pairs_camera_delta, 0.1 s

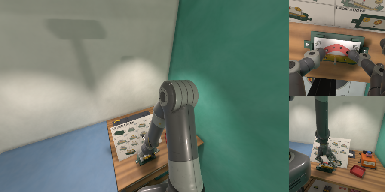R 18 467 793, -11 71 70, 88 -25 40, 47, tips 0 -36 176, 30 96 176, 0 34 177, -30 102 174. Base. Camera 909, 0 -83 -56

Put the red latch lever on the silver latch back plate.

position x=+1 y=+2 z=-1 rotation rx=+1.5 ry=-0.3 rz=+0.4 grip=-14 thumb thumb_x=+0 thumb_y=+9 thumb_z=-2 index index_x=+0 index_y=+0 index_z=+0 middle middle_x=+0 middle_y=-13 middle_z=-3 ring ring_x=+0 ring_y=+6 ring_z=-5 | base forward=+0 left=+0 turn_left=+0.0
